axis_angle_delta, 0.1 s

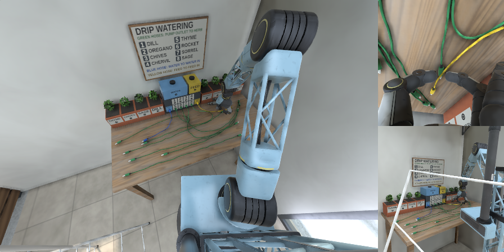R 733 -96 834, 18 -9 -98, 74 67 7, 16, tips 0 -21 158, 30 123 159, 0 19 160, -30 125 157. Base. Head -2 54. Camera 13 201 1605, 59 -2 -81, -3 -100 0

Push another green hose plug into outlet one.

position: -0.3 -0.1 -2.4; rotation: -0.32 -0.84 0.43 0.1; gripper: 1.6; thumb: 0.0 0.0 0.0; index: 0.0 0.3 -0.2; middle: 0.0 0.0 0.0; ring: 0.0 0.0 0.0
base: 0.0 0.0 0.0
